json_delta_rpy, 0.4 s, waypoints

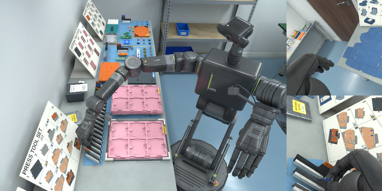R 629 -494 85, -1 0 -100, 100 1 -1, 0, tips 15 42 124, 24 54 126, 6 54 125, -10 40 65, -21 39 58. L 607 165 487, 0 0 -100, -100 0 0, 96, tips 15 12 123, 21 -106 124, 4 -106 125, -13 -107 122, -28 -104 102. Base. Camera 1109 106 1095, -64 -37 -67, -53 85 4

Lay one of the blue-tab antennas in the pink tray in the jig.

{"right": {"position": {"x": 0.4, "y": 4.6, "z": 27.0}, "thumb": {"thumb_x": 1.1, "thumb_y": 12.1, "thumb_z": -4.5}, "index": {"index_x": -1.2, "index_y": -6.3, "index_z": -3.0}, "middle": {"middle_x": -0.6, "middle_y": -7.0, "middle_z": -3.0}, "ring": {"ring_x": 0.0, "ring_y": -0.1, "ring_z": -4.3}, "little": {"little_x": 1.1, "little_y": 0.0, "little_z": -3.3}}, "left": {"position": {"x": 0.0, "y": 0.1, "z": -0.1}}}
